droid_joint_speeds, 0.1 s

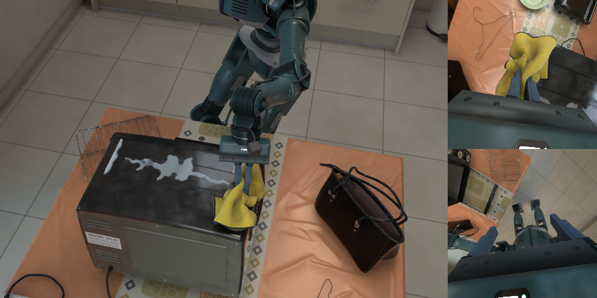R joints 154 0 -110 52 -28 115 -125, 352 2 1375, 0 0 -100, 0 -100 0, 110. L joints 83 54 -32 43 33 -95 24, 531 678 1099, 26 35 -90, 80 -59 0, 10. Torso joints 389. Camera 980 1274 2041, -37 -56 -74, -84 54 2

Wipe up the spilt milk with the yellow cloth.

[0.00, 0.00, 0.00, 0.00, 0.00, 0.00, 0.00, 0.00, -0.05, -0.06, 0.00, -0.03, -0.01, 0.06, 0.06, 0.95, 0.000]
